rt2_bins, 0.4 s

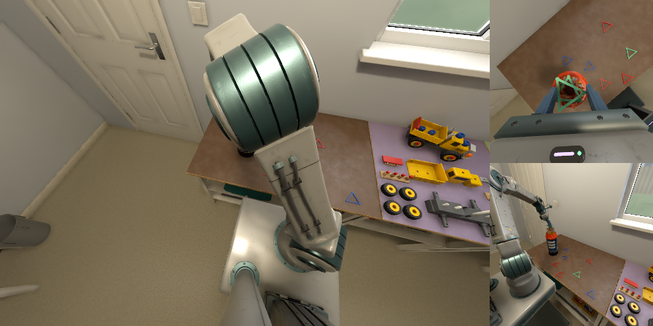R 502 275 1095, 31 -23 -92, -59 -81 0, 56. Base. Camera -13 166 1538, 47 12 -87, 24 -97 0

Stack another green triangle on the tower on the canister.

0 128 128 117 128 128 128 148 128 128 128
